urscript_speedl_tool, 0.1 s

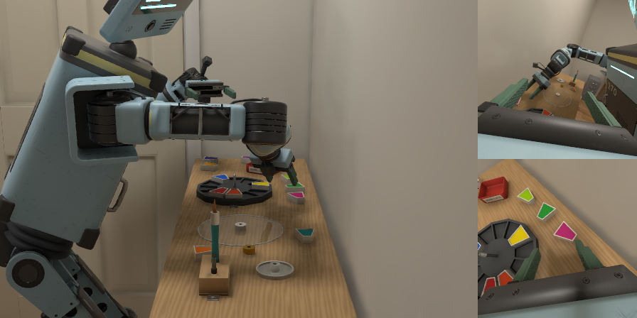R 121 542 1813, 32 77 55, 87 -1 -49, 68. L -73 333 1999, 37 7 -93, -93 -3 -38, 110. Base. Camera 621, 0 26 97, 100 0 0

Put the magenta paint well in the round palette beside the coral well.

speedl(in_tool([0.075, 0.034, 0.102, -1.07, 0.18, 1.23]), a=5) # right
rq_move(98) # right
speedl(in_tool([0.000, 0.000, 0.000, 0.00, 0.00, 0.00]), a=5) # left
rq_move(0) # left
set_base([0.000, 0.000, 0.00])
